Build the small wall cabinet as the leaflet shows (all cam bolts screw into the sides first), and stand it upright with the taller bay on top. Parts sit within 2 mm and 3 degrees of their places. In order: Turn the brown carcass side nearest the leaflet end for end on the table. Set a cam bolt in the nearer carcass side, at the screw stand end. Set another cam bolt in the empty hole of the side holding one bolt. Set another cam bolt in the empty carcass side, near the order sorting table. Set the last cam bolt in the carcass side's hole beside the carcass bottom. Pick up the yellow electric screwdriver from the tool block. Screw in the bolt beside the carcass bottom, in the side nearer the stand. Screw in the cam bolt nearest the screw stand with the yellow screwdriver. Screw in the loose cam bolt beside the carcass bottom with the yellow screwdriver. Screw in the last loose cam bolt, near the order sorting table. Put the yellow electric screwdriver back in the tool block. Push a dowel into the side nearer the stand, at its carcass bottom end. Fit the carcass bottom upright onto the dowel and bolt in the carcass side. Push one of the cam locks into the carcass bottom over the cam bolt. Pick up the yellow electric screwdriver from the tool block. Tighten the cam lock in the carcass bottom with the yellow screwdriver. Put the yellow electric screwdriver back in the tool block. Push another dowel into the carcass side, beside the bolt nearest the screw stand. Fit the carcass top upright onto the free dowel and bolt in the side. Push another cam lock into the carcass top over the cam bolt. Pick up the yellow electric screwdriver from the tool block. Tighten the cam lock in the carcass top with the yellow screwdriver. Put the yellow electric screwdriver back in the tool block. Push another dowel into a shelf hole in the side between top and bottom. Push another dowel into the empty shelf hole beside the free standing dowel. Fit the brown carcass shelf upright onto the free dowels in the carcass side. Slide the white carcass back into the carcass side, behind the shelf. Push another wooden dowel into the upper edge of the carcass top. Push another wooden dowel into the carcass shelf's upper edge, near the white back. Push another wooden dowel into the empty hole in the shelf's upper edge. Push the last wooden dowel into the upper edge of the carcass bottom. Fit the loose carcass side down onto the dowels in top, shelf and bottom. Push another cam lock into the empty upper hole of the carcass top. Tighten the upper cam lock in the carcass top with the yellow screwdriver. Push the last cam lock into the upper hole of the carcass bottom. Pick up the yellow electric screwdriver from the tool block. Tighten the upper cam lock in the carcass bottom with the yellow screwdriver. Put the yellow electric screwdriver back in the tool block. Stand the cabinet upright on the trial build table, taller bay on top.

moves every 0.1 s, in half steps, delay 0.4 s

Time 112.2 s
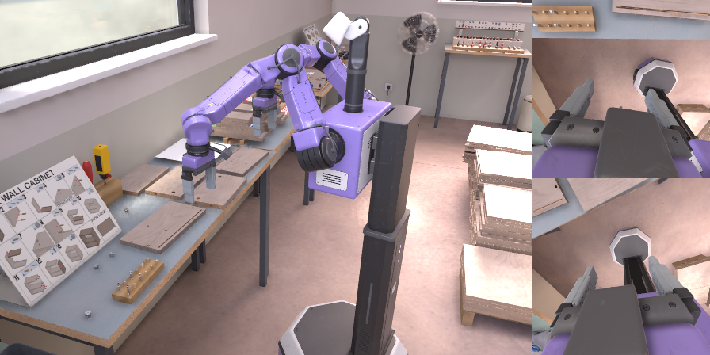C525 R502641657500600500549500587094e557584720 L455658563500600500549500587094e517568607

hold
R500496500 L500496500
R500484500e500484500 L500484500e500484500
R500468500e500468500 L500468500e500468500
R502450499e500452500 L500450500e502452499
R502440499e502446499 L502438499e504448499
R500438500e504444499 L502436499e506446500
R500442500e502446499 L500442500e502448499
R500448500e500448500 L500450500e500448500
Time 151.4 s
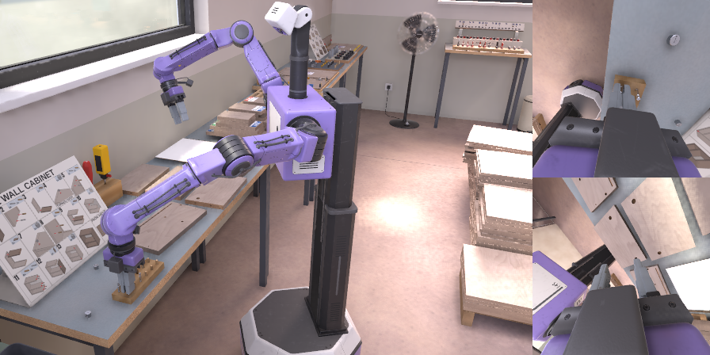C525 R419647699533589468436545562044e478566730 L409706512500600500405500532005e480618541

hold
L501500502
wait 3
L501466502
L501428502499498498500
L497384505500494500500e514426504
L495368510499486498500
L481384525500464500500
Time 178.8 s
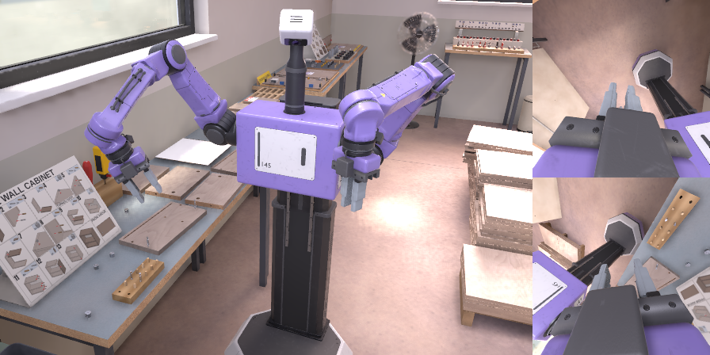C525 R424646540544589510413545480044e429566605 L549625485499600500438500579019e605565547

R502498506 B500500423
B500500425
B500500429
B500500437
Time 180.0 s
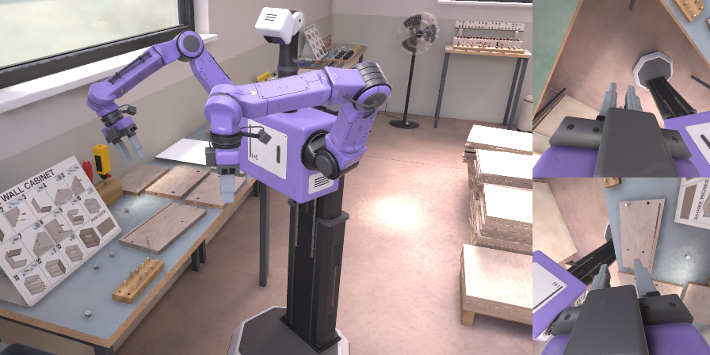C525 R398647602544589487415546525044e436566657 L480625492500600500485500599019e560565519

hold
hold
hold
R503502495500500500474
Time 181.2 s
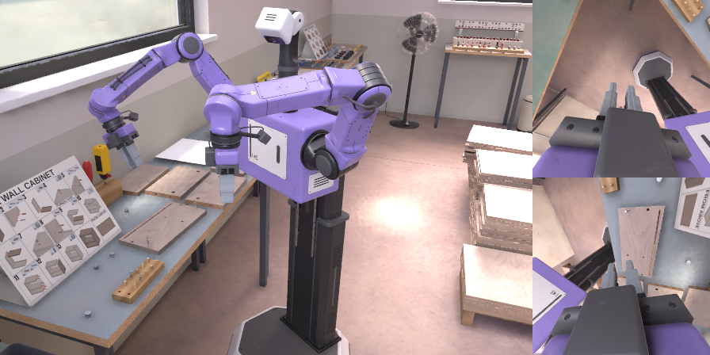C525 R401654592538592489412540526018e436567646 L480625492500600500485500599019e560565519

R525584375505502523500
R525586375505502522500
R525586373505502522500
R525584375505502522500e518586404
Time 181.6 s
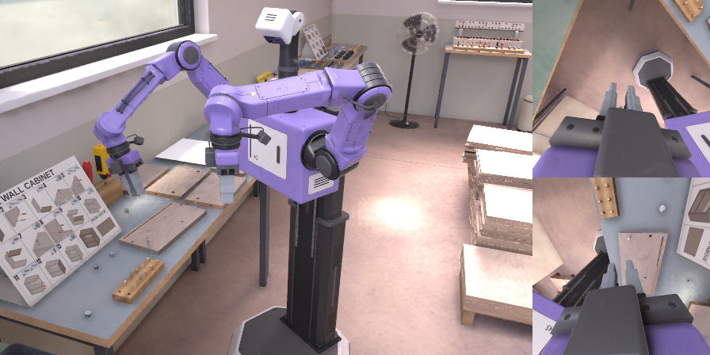C525 R404666573528596493409529528018e436571632 L480625492500600500485500599019e560565519

R523580380505502522500e506596420
R521574388505502522500e497600438
R517560407504502518500e500594448
R513546429500502515500e503576461
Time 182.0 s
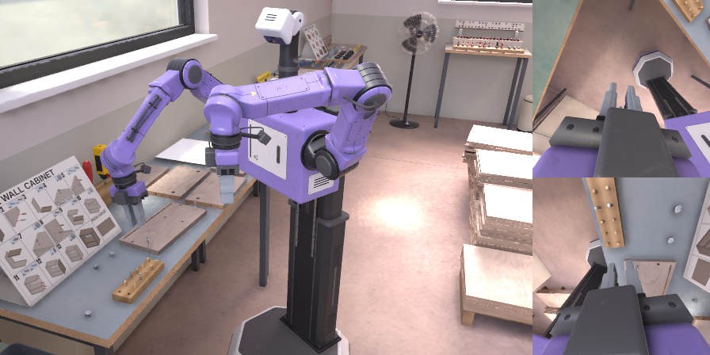C525 R409681551515599496406516530018e440581612 L480625492500600500485500599019e560565519

R506526458e502546479
hold
hold
hold
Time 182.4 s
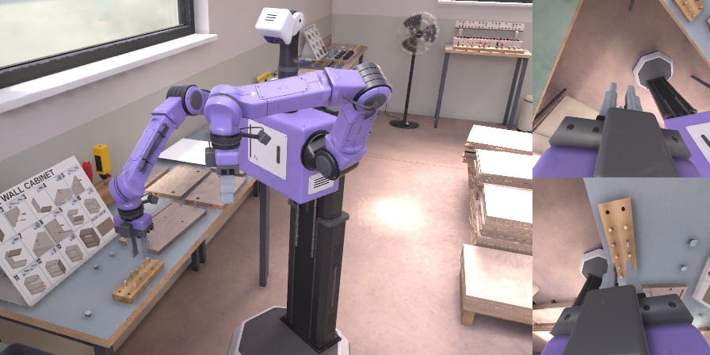C525 R413694532504600500405503531018e441599599 L480625492500600500485500599019e560565519

hold
R500514500
R500526500e485522498
R502534499e483528499
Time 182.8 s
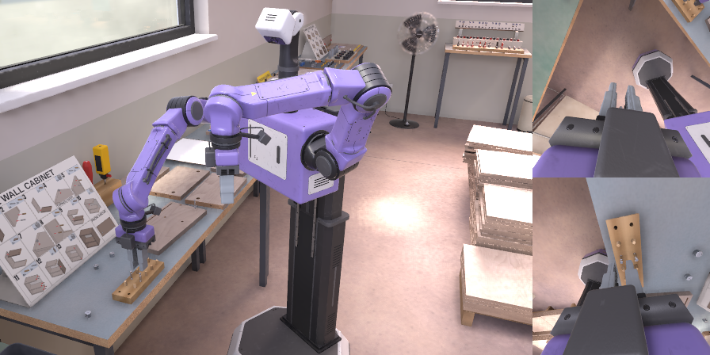C525 R414698527500600500405500531018e441604596 L480625492500600500485500599019e560565519

R500534500e482528502
R500530500500500500500e487526500
R500526500e490522501
R500518500
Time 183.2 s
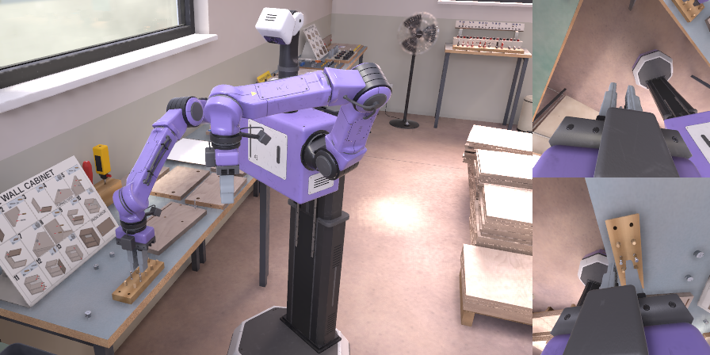C525 R414700527500600500405500531018e441606596 L480625492500600500485500599019e560565519

hold
hold
R500500500500500500482
hold
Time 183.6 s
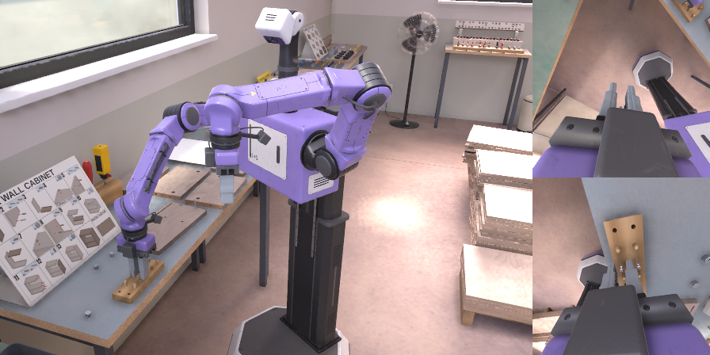C525 R414706526500600500405500531018e438611596 L480625492500600500485500599019e560565519

hold
hold
hold
hold
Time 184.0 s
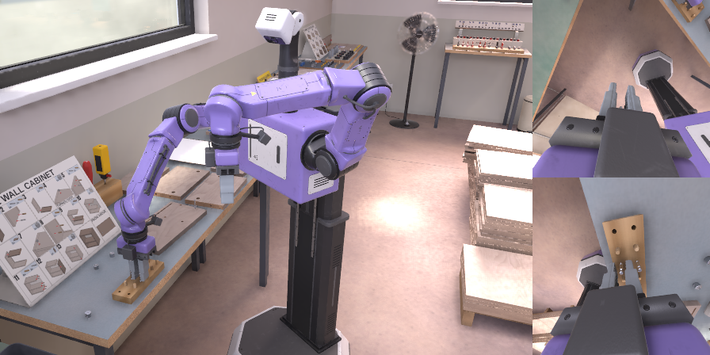C525 R414706527500600500405500531006e438611596 L480625492500600500485500599019e560565519

R501474502
R501448502
R501422502
R503416501
R503422501
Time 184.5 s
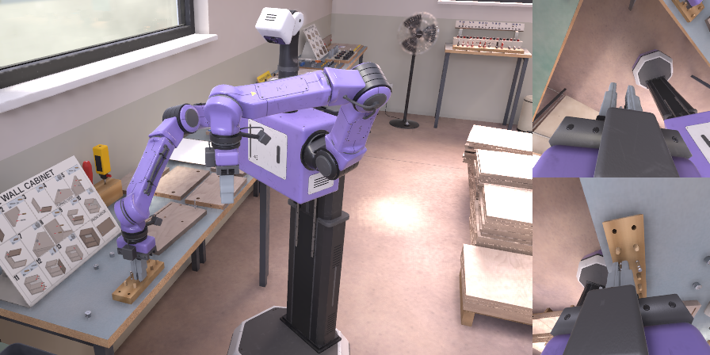C525 R414706527500600500405500531005e438611596 L480625492500600500485500599019e560565519

R500440500
R500464500
hold
hold
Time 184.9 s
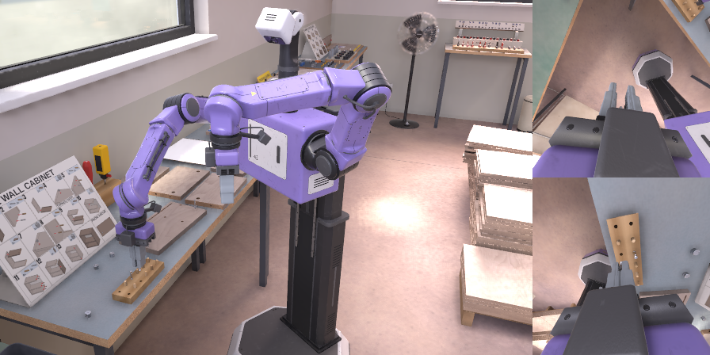C525 R414694527500600500405500531005e438604598 L480625492500600500485500599019e560565518

hold
B499500500
B491500500
B477500500
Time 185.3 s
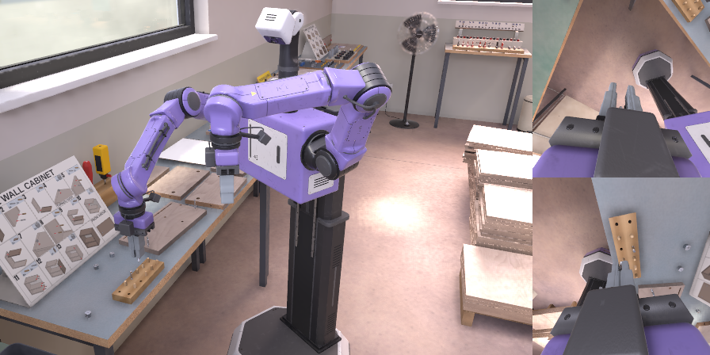C525 R414687527500600500405500531005e439599600 L480625492500600500485500599019e560565519

B462500499
R509492508499502503500 B450500499
B443500498
B442500498
B448500498
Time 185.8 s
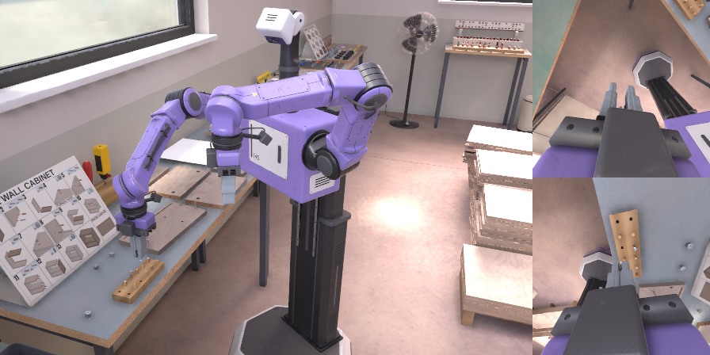C525 R416688528501600501405500531005e442600602 L482626493500600500485500599019e563565521

B459500499
B474500499
hold
B499500495
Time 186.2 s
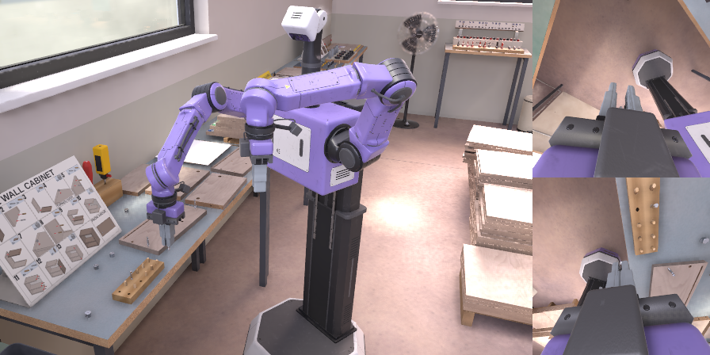C525 R435687543499600500405499533005e460599616 L501624508499600500485500599019e580565534

B501500487
B500500476
B500500467
R502496506 L502496508 B500500459
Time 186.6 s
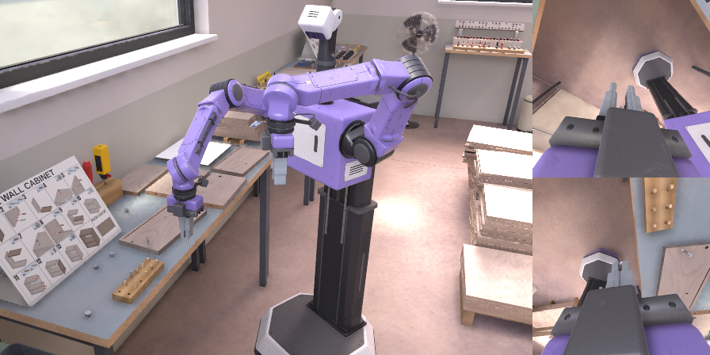C525 R445687551499600500406499533005e469599624 L511624516499600500486500599019e590565542

B500500452
R496502501 L494502500 B500500445
B500500438
R499500503 B500500432
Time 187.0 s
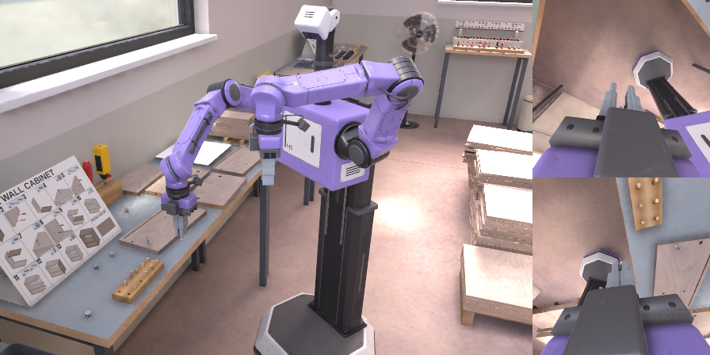C525 R439688557500600500408500538005e468599629 L502625518500600500491500600019e583565540

B500500426
B500500422
L501498502 B500500418
B500500416
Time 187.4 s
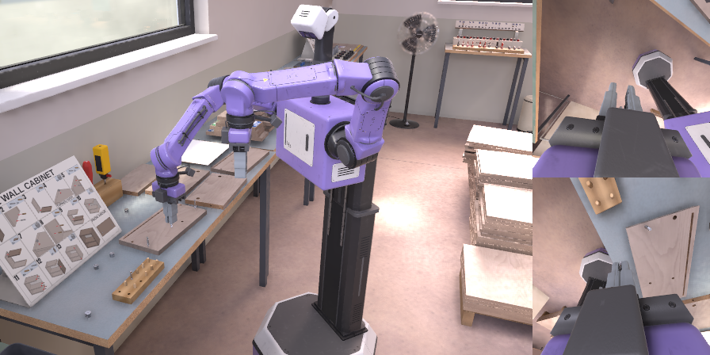C525 R425688580500600500416500554005e468599648 L481625530500600500509500600019e562565537

B500500414
R501498502 B500500413
B500500413
L501500502 B500500414
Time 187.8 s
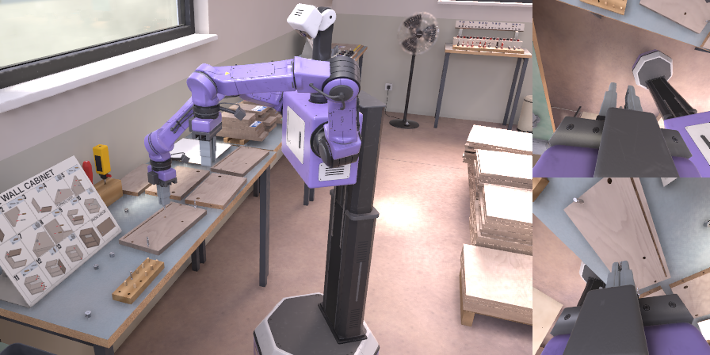C525 R416688608500600500428500570005e470599663 L461625548500600500529500596019e544565538

B500500417
B500500420
B500500424
B500500428
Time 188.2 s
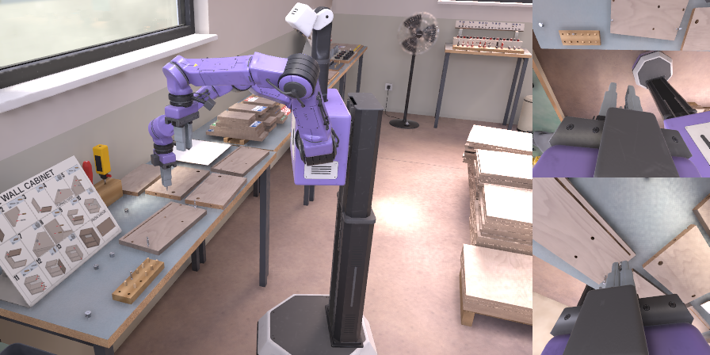C525 R413687649500600500450500587005e481599689 L439625579500600500554500584019e514565547

B500500434
B500500440
R499500498 L501498497 B500500447
B500500455
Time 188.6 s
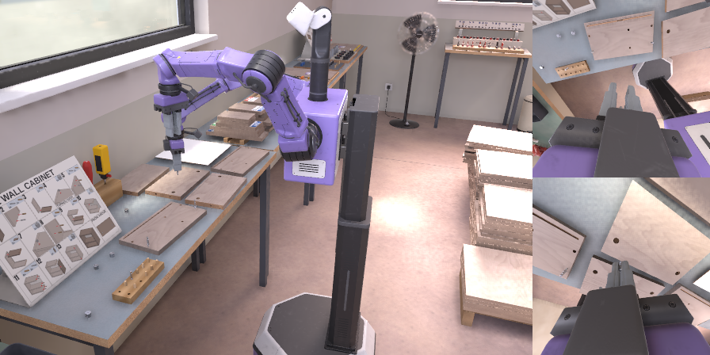C525 R417687678500600500469500595005e491599702 L429625604500600500570500572019e498565556

B500500463
B500500472
R501500497 L499500496 B500500481
B500500490
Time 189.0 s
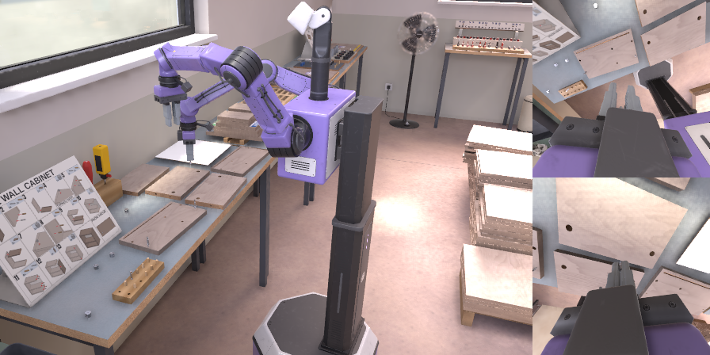C525 R427687705500600500488500599005e505599715 L425625630500600500582500557019e482565571

R499500496
L501500497
hold
hold
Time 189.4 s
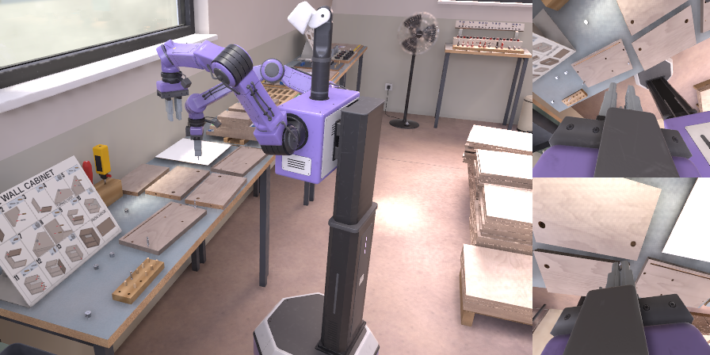C525 R432688714500600500495500600005e510599718 L424625640500600500586500550019e478565575

L500500500
hold
hold
L491524490503486491500
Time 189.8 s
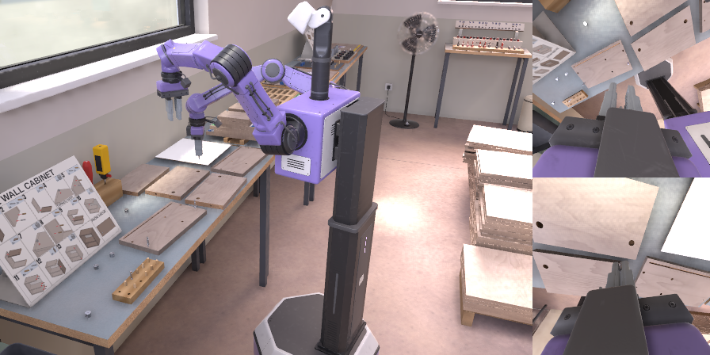C525 R432688714500600500495500600005e509599717 L424625640500600500586500550019e478565575

L479550479507468483500
L464580465511450474500
L456596453511438469500
L453606444511430467500e454544475
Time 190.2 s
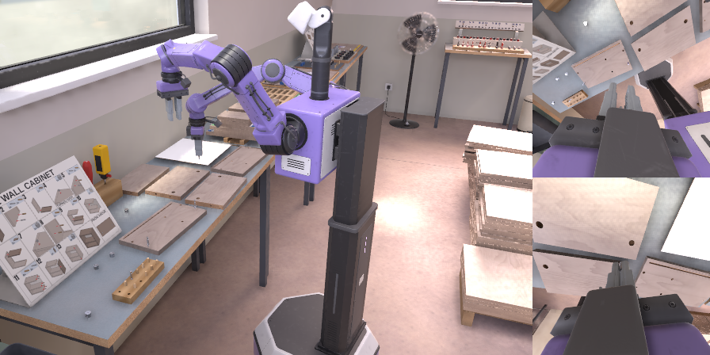C525 R432688714500600500495500600005e509599717 L424625640500600500586500550019e478565575

L454608435509426470500
L454606428507424475500
L456606420503424476500
L458604408500422479500
